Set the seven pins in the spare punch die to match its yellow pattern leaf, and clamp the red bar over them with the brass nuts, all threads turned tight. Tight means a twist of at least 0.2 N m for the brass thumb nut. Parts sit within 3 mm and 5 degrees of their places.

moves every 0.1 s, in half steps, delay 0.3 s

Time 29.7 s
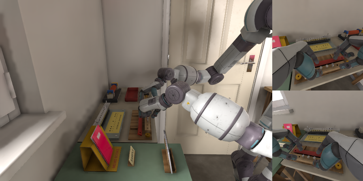C520 R514606463498578438400500504011t522536653i523581655m508554593e643582548 L513606438503586550600500495011t522464653i523420655m508446593e627589341

R500514492t500502501i500498501m500500501 L502514506i500504500m500500501
R501502496t500503500i501496500 L501504502t500496500i501505500
Rt500504500i501496500 L500498500t500496500i501505500
R500498500t500505500i501495500 Lt500496500i500504500
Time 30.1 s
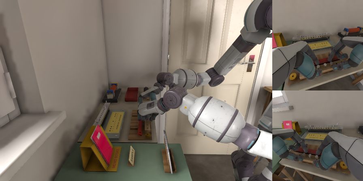C520 R513612460498579438400500504007t522539653i523578655m508554593e643584544 L513611441502586551600500495005t521461653i524424655m508446593e627591344

Ri500496500 Lt500496500i500505500
R500496500t500504500i500496500 L500498500t500498499i500502499m500500499
Rt500502499i500498499m500500499 L500498500t501494498i501507498m500500497
R500494500t500507498i501493498m500500497 L500494500t501489496i502511495m500501496
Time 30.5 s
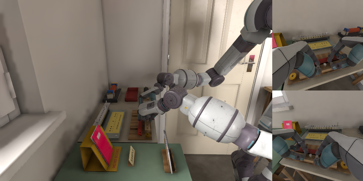C520 R513611459498579438400500504000t522543653i524573655m508554593e643583544 L513611441502586551600500496000t521457653i524428655m508446593e627591344

R500478500t501511496i502489496m500499496 L500478500t501488496i502512496m500500496
R496460501t501512496i502488496m500499496 L496460499t501488497i502512496m500500496
R476454504t501513496i502488496m500500496 L477452498m500500496
R453458508m500500496 L453458494m500500496
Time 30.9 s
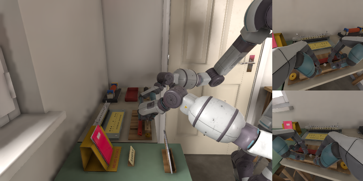C520 R513609459498579438400500504000t522544653i524572655m508554591e643583545 L513609441502586550600500496000t521456653i524430654m508446590e627591344

R423466512m500500496 L421466492m500500496
R401476518m500500496 L400474491
R391480518 L392478491t502488496m500500496
R392478520m500500496 L392480491e421458521
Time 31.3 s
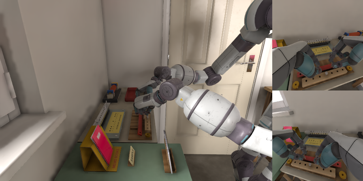C520 R504600461497579438400500504000t521545653i524572655m509554586e633580544 L503600440502586550600500496000t521456653i524429655m509446585e617587345

R395476519 L394476490m500500497
R395478519m500500497 L394476490499500502500m500499497
R396484515m500501498 L397484492
R402494513 L403494492
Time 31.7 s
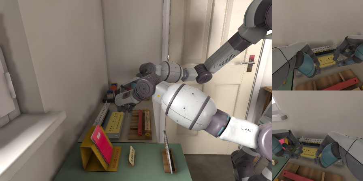C520 R480595465498578438400501504000t521545653i524572655m509554581e614573538 L480595438503586551600499495000t521456653i524429655m509446581e600578351

R416504510m500502498 L417504497
R430510508 L430508500
R443514504 L442512501
R455514503 L455514501
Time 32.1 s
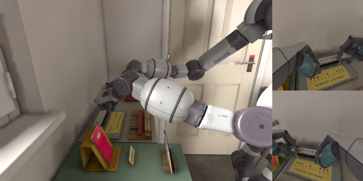C520 R459593468499578438400501503000t521545653i524572655m509555579e597564529 L459593436503586550600499495000t521456653i524429655m509445579e585567358

R475510500 L475510500
R492504500 L492504500
hold
hold
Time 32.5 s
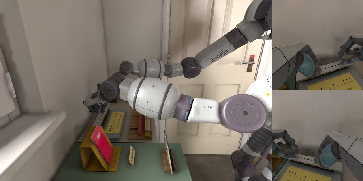C520 R450596469498578438400501504000t521545653i524572655m509556578e590559523 L449596437503586550600500495000t521456653i524429655m509445579e579562364

hold
R502506499 L501506502
R502510499 L499510502
R502510501 L499512502
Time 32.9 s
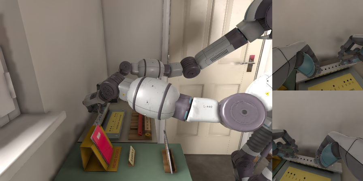C520 R450596469498579438400500504000t521545653i524572655m509556578e590559523 L449596436502586550600500495000t521456653i524429655m509445579e579562364

R500506500 L500508500
R500506500 L500508500
R500508500 L500508500
R500512500 L500510500
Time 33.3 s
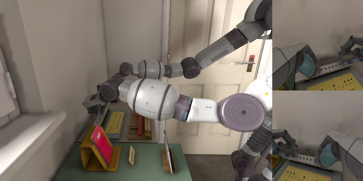C520 R450597469498579438400500504000t521545653i524572655m509556578e590560523 L449598437502587550600500495000t521456653i524429655m509445579e580562365

R500512500t503512496 L500510500
R500512500 L500512500
R498510501 L500512500
R498512501 L500510500
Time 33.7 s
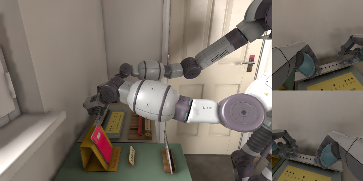C520 R450599469498579438400500504000t521545653i524572655m509556578e590560522 L449600437502587550600500495000t521456653i524429655m509445579e580563365

R498512501 L500510500
R501512502 L500512500
R501510502 L500512500
hold
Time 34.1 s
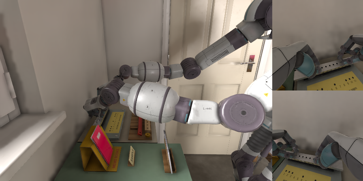C520 R450602469498579438400500504000t522545653i524572655m509556578e590561521 L449602437502586550600500495000t521456653i524429655m509445579e580563365

R500502500
hold
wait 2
Rt501509497i502491497 Lt502491497i502509497
Rt500503499i500497499 Lt501497499i501503499
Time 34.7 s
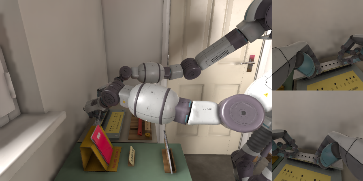C520 R450603469498579438400500504000t522545653i524572655m509556578e590561521 L449604437502586550600500495000t521456653i524429655m509445579e580564366

Rt500499500i500501500 Lt500501500i500499500
hold
Rt500499500i500501500 Lt500501500i499499500
Rt500499500 Lt500501500
Rt500497500i499503500 Lt500503500i499497500
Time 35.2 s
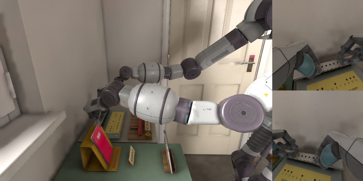C520 R450603469498579438400500504001t522544653i524573655m509556578e590561521 L449604437502587550600500495001t521457653i525428655m509445579e580564366

Lt500503500
Rm500500502 Li499497500m500500502
Rm500499506 Li500498500
R500496500t500498500i500501500m500498509 L500498500m500500502
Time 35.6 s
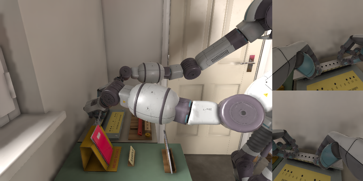C520 R450603469498579438400500504004t522541653i524575655m509556578e590561521 L449604437502586550600500495003t521459653i524426655m509445579e580563366

R501480504t500495500i500505500m500499505 L499488498t500504500i499495500m500503505
R506462509m500498505 L500472494m500501509
R532450512t500496500m500499505e526504543 L516456490m500500506
R564452508500500500500 L536450488m500500503
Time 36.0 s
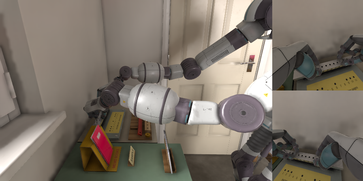C520 R450603469498579438400500504006t522540653i524577655m509555585e590561521 L449603437502586550600500495006t521461653i524423655m509445581e580563365

R587464500 L559458487m500500503
R598478489m500501502 L575470485t501502501i500499500m500500503e544532447
R600496478m500501502 L578488473502500499500t501505501i500496500
R600508470499498498500 L576498466m500500503
